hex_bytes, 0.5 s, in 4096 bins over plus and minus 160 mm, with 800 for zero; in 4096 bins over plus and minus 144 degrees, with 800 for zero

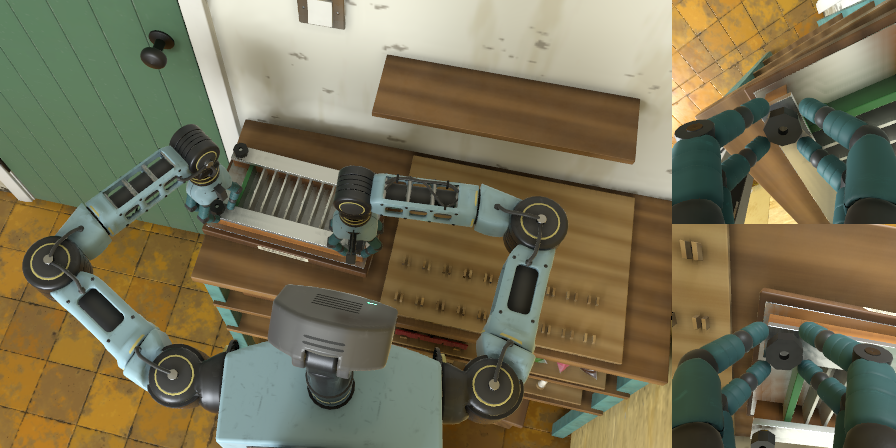R 2 1321 582, 0 100 0, -100 0 10, 23, tips 19 -20 131, 19 20 131, -19 20 131, -19 -20 131. L -278 1321 669, 1 100 0, 69 0 72, 22, tips 19 19 131, 19 -19 131, -19 -20 131, -19 20 131. Base. Camera 1409, -3 90 43, 100 3 0

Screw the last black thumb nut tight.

7FC7FC8068017FB73EEE47FF85E7F28007A37F380079F7F080085E7F48028008007FF804743F0680A78A80380086080080085F8048007A0800800800800
